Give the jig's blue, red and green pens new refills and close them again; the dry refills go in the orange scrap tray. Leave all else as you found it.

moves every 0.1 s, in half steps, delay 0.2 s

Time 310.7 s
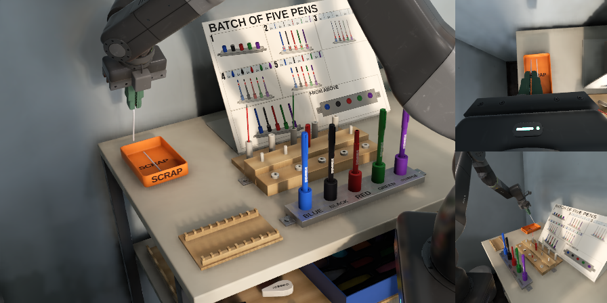C528 R440599492478588541588500547003e515498421

R506522492
R509544486
R504546493
R503538500
R509530489
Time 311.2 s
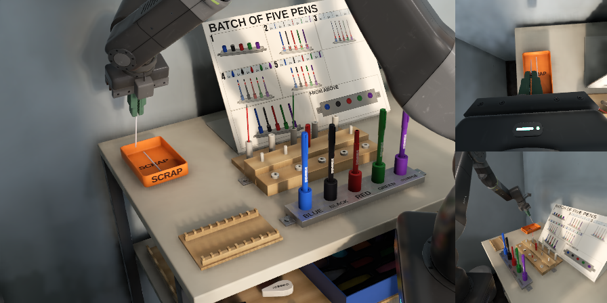C528 R441604491478588541588500547003e513499421

R515526472501500501508
R518530464
R519536462
R519542465
R518544469
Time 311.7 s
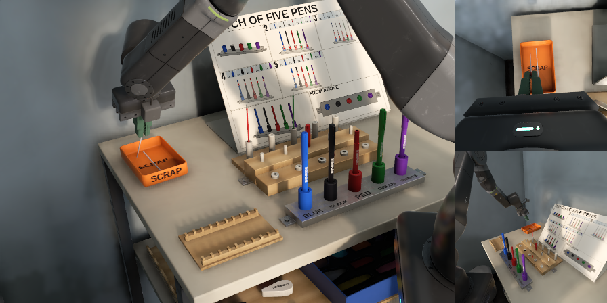C528 R443613486478588542588500547003e511501421

R515546475
R512546480
R509544486
R507538490
R504522493
